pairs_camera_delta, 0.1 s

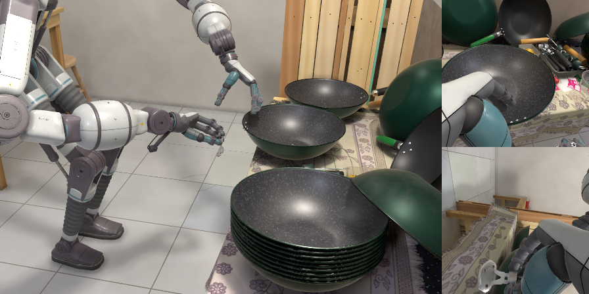R -12 -31 1624, 88 43 18, 8 -53 84, 17, tips 22 36 153, 29 77 155, 5 71 154. L 56 -148 1699, -26 96 -11, -96 -26 7, 110, tips 21 8 153, 29 -123 155, 6 -123 155. Base. Camera 1347, 2 -89 -46

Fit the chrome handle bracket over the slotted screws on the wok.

R: position x=-9 y=-7 z=+16 rotation rx=-0.9 ry=+4.6 rz=-8.1 grip=-15 thumb thumb_x=+2 thumb_y=+15 thumb_z=-4 index index_x=+0 index_y=-11 index_z=-3 middle middle_x=+1 middle_y=-2 middle_z=-1 | L: position x=+0 y=-1 z=+0 rotation rx=-0.1 ry=+0.3 rz=-0.1 grip=-1 thumb thumb_x=+0 thumb_y=-1 thumb_z=+0 index index_x=+0 index_y=+0 index_z=+0 middle middle_x=+0 middle_y=+0 middle_z=+0 | base forward=+0 left=+0 turn_left=+0.0
